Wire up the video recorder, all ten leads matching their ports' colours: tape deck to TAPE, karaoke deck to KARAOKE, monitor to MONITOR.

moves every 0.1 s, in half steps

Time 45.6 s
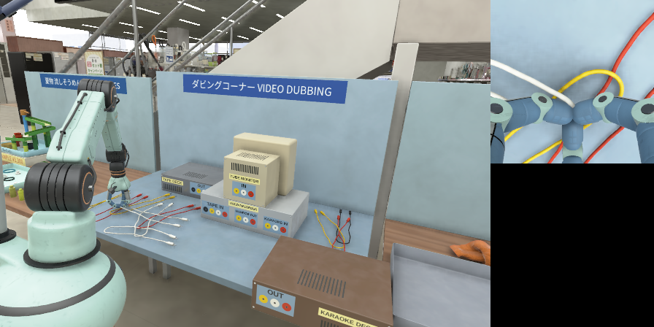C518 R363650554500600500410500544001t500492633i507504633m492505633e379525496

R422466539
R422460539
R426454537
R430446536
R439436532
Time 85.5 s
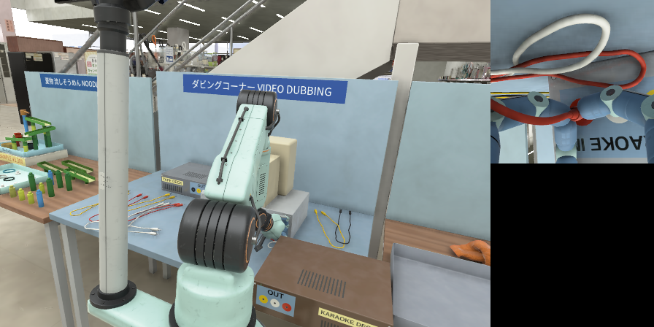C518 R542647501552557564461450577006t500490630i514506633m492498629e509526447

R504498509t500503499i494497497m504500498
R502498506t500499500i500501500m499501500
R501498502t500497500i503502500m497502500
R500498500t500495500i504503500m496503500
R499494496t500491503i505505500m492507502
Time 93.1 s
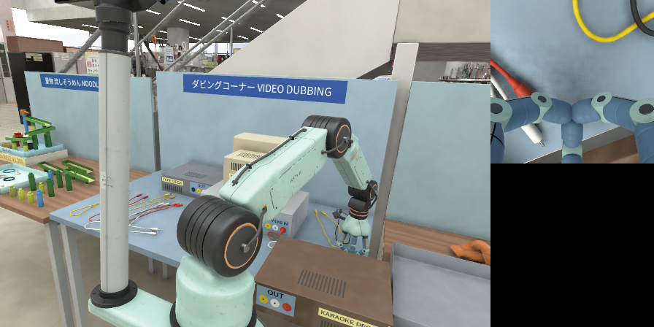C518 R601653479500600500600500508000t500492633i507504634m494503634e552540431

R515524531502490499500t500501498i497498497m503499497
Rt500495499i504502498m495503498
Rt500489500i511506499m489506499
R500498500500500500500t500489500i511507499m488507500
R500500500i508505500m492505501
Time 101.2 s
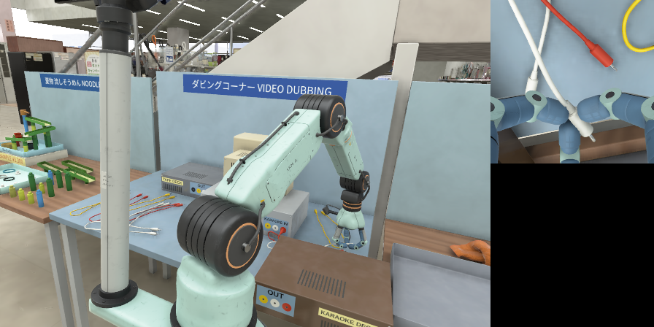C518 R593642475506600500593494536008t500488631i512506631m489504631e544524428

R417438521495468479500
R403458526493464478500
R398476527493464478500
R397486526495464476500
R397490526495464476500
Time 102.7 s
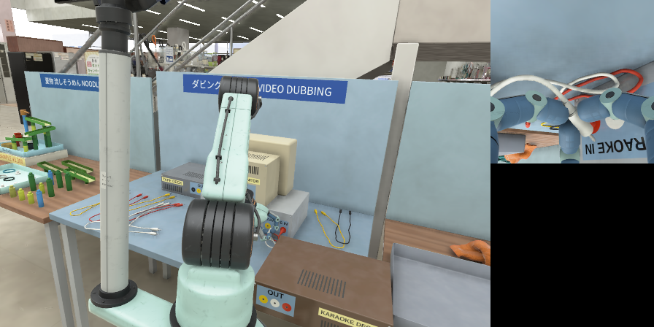C518 R529646494556580519516467593008t500488631i512506632m489504631e497519445

R510530520
R508518514
R505508506
R501502502
hold
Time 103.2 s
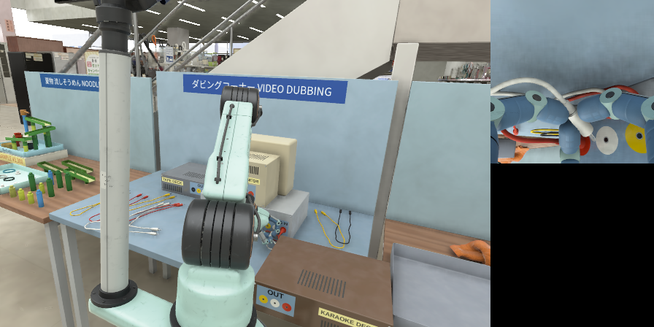C518 R531652499557580520513467594008t500488631i512506632m489504631e497524448

hold
R498502511503500500500
R500502520
R507502520503502500500
R516502515
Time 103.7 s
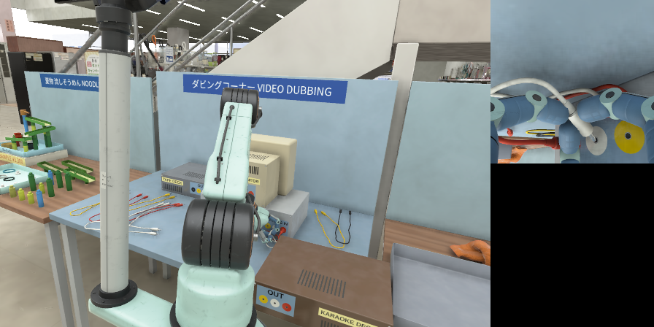C518 R531652502557579521514465593008t500488631i512506632m489504631e498525449

R511502509
R505500504
hold
hold
hold
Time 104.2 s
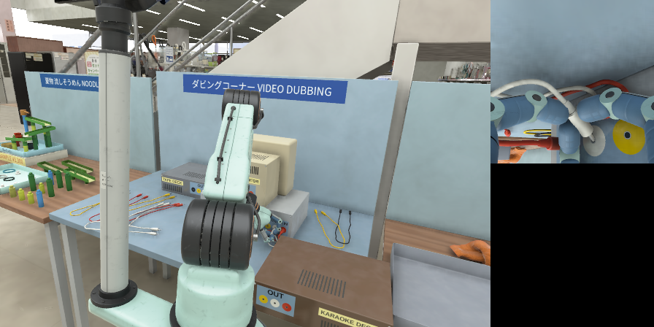C518 R533652503557579521514465593008t500488631i513506632m489503631e498526449

hold
hold
R503502500
R505502504
hold
hold
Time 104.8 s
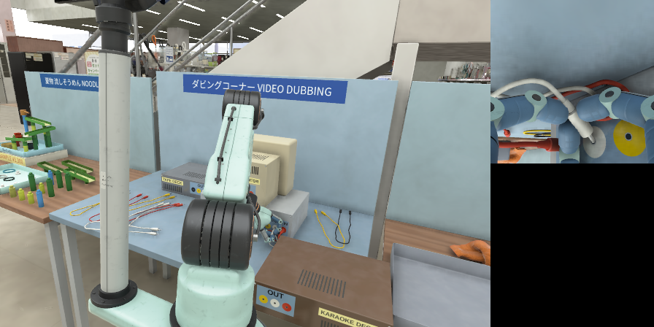C518 R533652503557579521514465593008t500488631i513506631m490503630e499526449

hold
hold
R501498502505498496500
R501494502512492493500
R500490500516480488500
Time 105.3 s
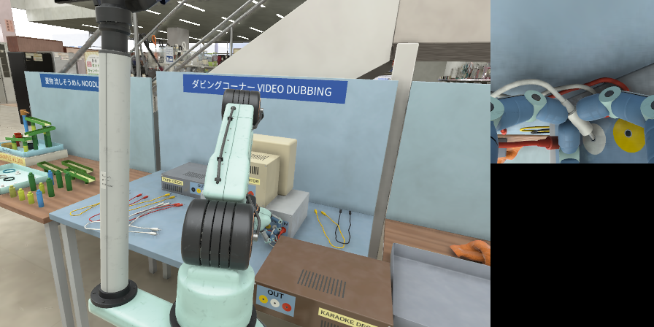C518 R533652503558577526510461591008t500488631i513505632m490503630e498526449

R500486497517470485500
R502484499517466483500
R503482500519464481500
R504482502519462481500
R504482505517464483500
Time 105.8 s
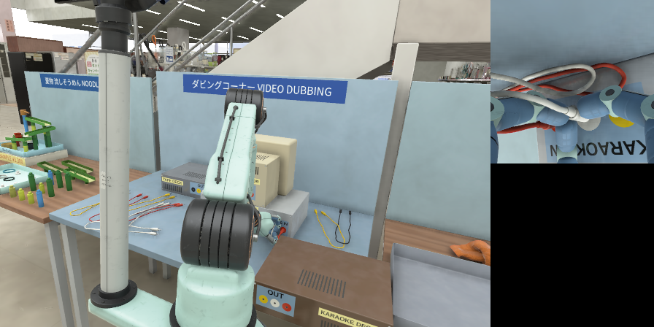C518 R534648503557562555476449582007t500489630i514505633m491500630e500525449

R502488506512478489500
hold
hold
R501498504t500508496i483493488m510499493
R502498506t500510495i480491485m513498491
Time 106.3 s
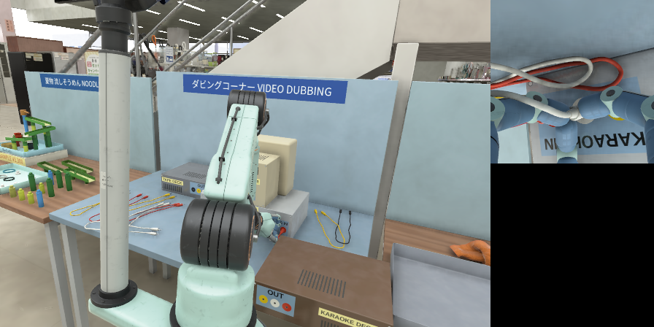C518 R534647503554556563466447577007t500489629i514506633m492499629e502526449

R505498511i480490484m514497490
R507498517
R509498519t500510494i480489484
R507498517
R506496515
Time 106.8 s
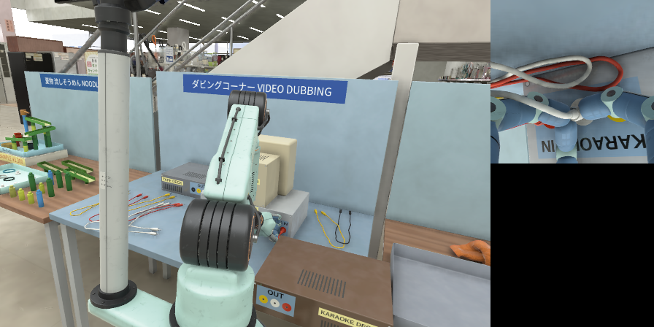C518 R534647505554557563466447577006t500490629i514507633m492499629e503527449

hold
hold
R511496522503500500500
R513496528504502499500
R511496522504502499500
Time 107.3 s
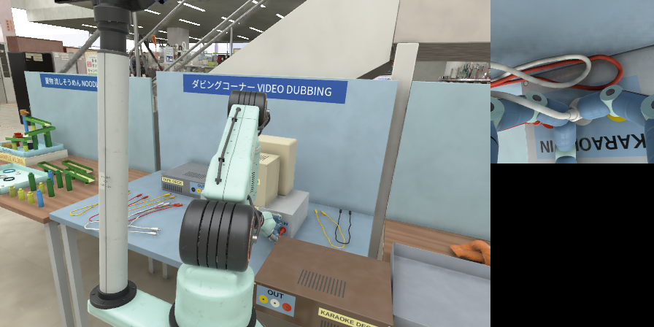C518 R534647505554556563466446577007t500489629i514505632m492497629e503527449

R508496514t500511495i480491486
R505496511t500507498i485494490m508501495
R503496508t500498501i495500496m498507500
R502496503t500491503i503505499m491511503
R500496500t500490504i504505500m489512504
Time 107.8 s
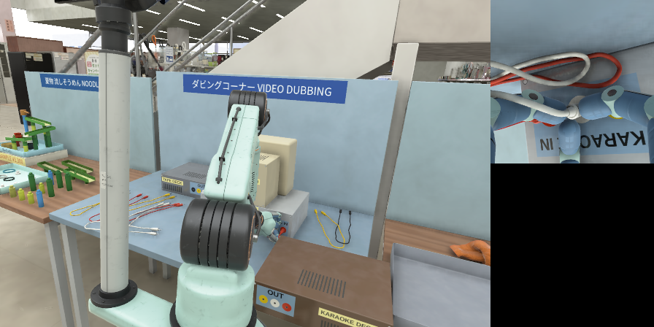C518 R534646505554556564466446577014t500484631i515508632m489504629e503527449

R499494496t500491504i504505501m491508504
R499486496500502500500t500494502i502502501m492508504
R501474494494508502500m494507503
R501466492486516505500m495506502
R497462490484524509500t500500499
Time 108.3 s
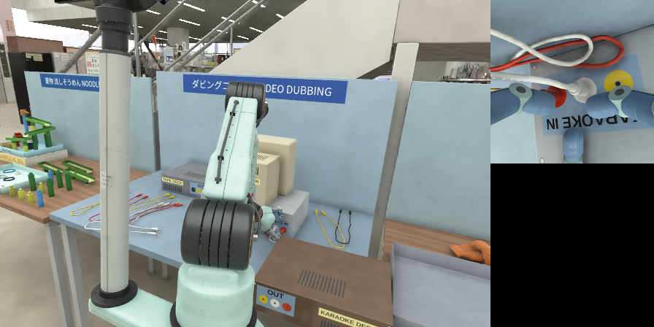C518 R534641503557560555474449582029t500476634i518511633m481513633e501521446

R492462489485528516500t500502499
R487464489488530524500t500503499m501498500
R486466491491530531500m503497499
R487472492495528534500t500502500m503497499
R490478493498524531500t500501500
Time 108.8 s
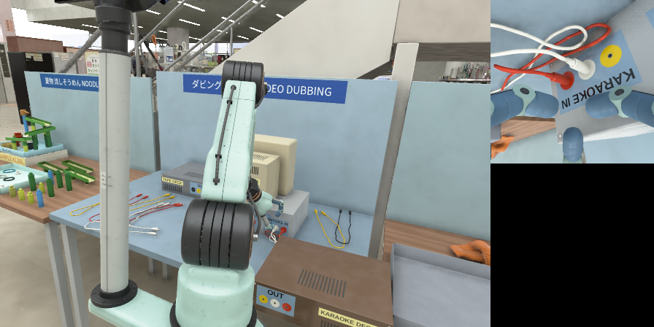C518 R531633499553577536505454589027t500479633i518511633m481511633e499509436

R495486496501514522500
hold
hold
hold
R501480482496504498500
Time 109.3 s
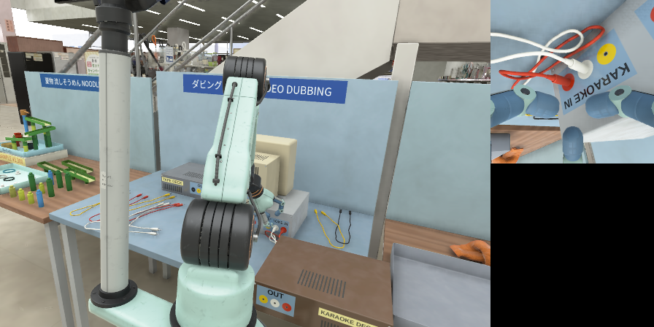C518 R531631498548582533515455588026t500479633i518511633m482511633e500506433

R508460464493508498500
R533448451490514497500
R561450445488524497500
R587472459483532500500
R605498478480538507500
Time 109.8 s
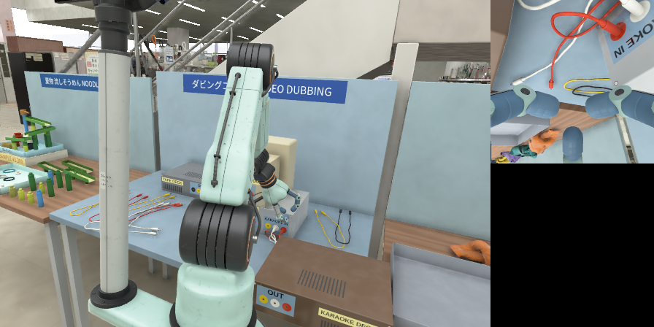C518 R546621486553584513533465588026t500479633i518511633m482511633e503499425

R615514491481540514500
R612518495484540519500
R611524496489538525500
R610530499495534531500
R606542509503526535500
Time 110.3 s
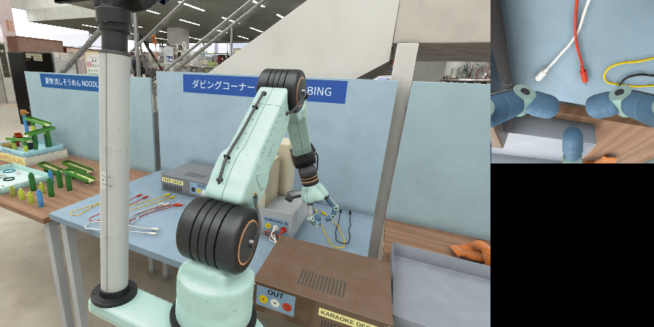C518 R576627485531594488567487573026t500479633i518511633m482511633e523512432

R600554521510520537500
R589570534516514535500
R572580541519508533500
R544576530515504524500
R519562513509500513500
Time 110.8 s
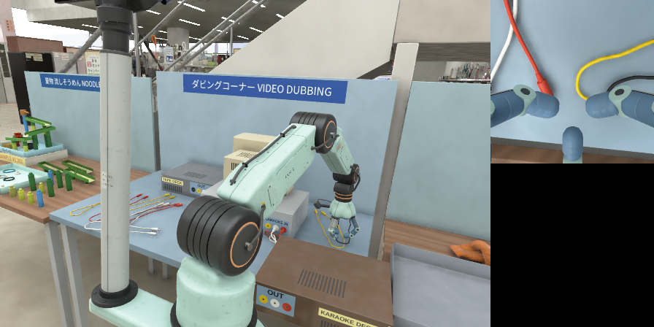C518 R593646493502600498576500565026t500479633i518511633m482511633e545538437

R505536506506498505500
hold
hold
hold
R491516509500494500500
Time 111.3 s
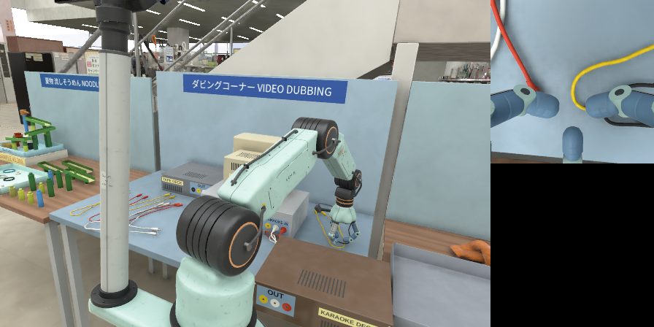C518 R594649494500600500575500567026t500479633i518511633m482511633e546541437

R485534516501486502500
R488538514
R496530505500496500500
R500522500
R500516500
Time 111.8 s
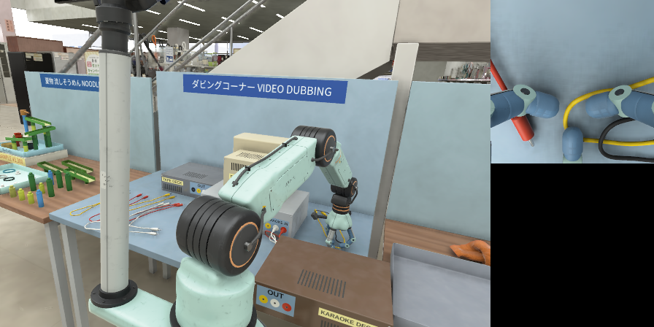C518 R592657496500600500570500571025t500479633i518511633m482510632e547547439

hold
hold
R497506500t500505500i496497500m503498501
hold
Ri495497500m499501501
Rt500504500i495498500
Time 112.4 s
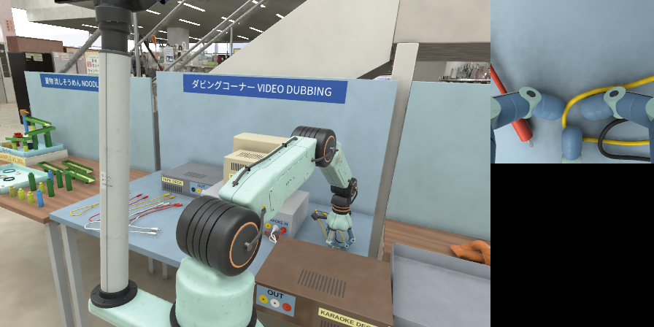C518 R592658496500600500570500571018t500484633i514508633m483509631e547548439

Rt500504500i495498500
Rt500504500i495497500
Rt500504500i495497500
Rt500505500i495497500
Rt500505500i495497500
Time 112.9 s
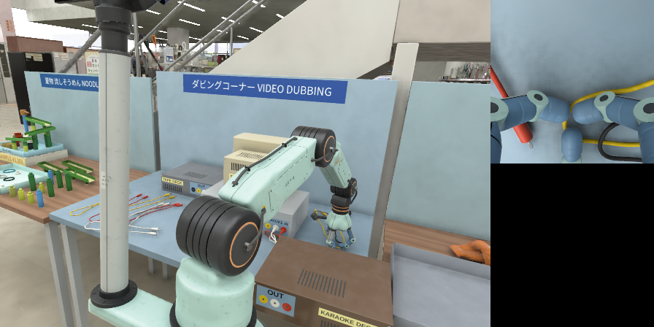C518 R592658496500600500570500571010t500489633i507505633m482510631e547548439

Rt500505499i495497499
Rt500501499i499499499
Rt500504497i495497496m503499499
Rt500506495i492495493m506497497
Rt500508494i490494492m508496496
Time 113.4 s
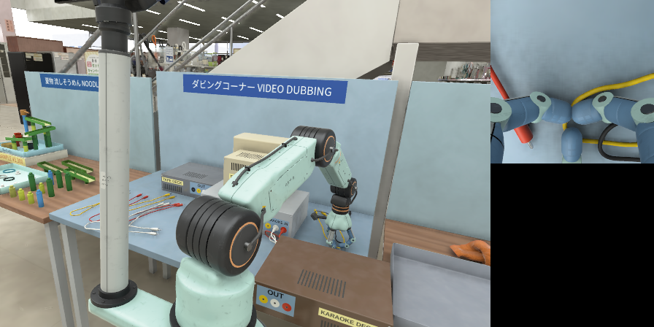C518 R592658496500600500570500571008t500491633i507504633m483510631e547548439

hold
Rt500507495
Rm502499500
hold
Ri490493493
R500502497
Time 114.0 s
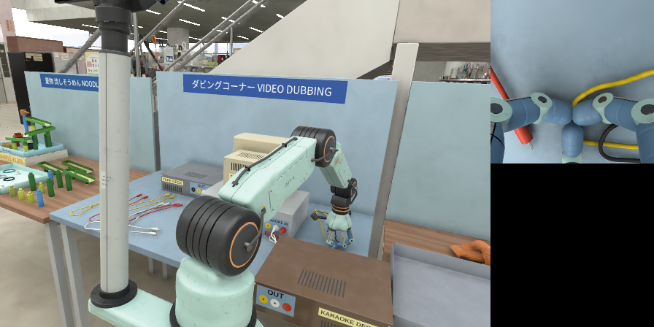C518 R591658496500600500570500571002t500492633i506505633m489506628e547548439

R499486498t500507496
R499466498m501499500
R496440501
R490424500t500508495i489492492
R488418501m501499500
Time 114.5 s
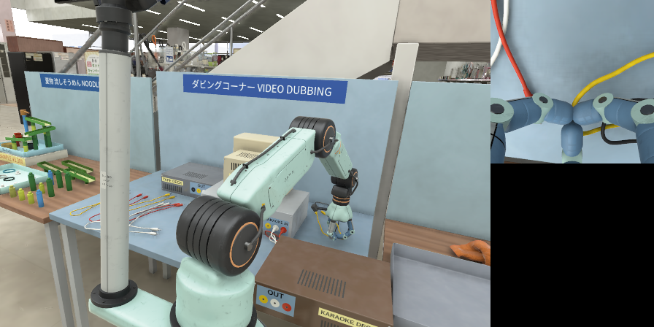C518 R590646496500600500570500571001t500493633i506505634m490505628e544539438

R490416503
R492418506t500508494i488491491
R495418506m501500499
R496420508
R498418511
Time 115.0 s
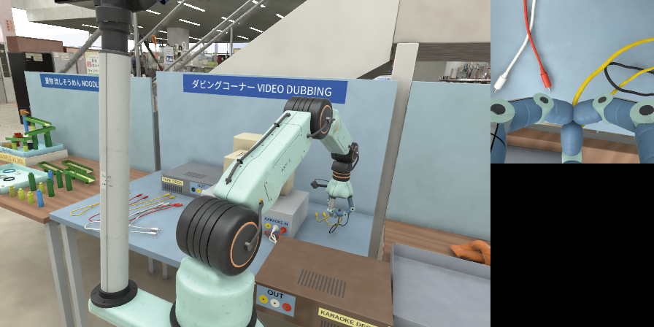C518 R588624497500600500570500571001t500493634i506505634m491505628e540527434

R499418513
R501420514
R502420516
R504420519
R507422522
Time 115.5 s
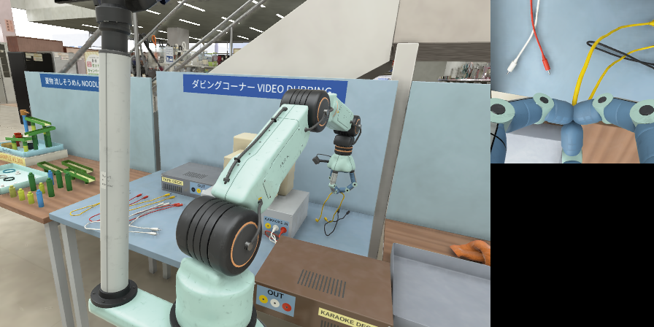C518 R588601501500600500570500571001t500493634i506505634m491505628e538524433

R510424525
R510442520502500499500
R509458516505500496500
R503478508
hold
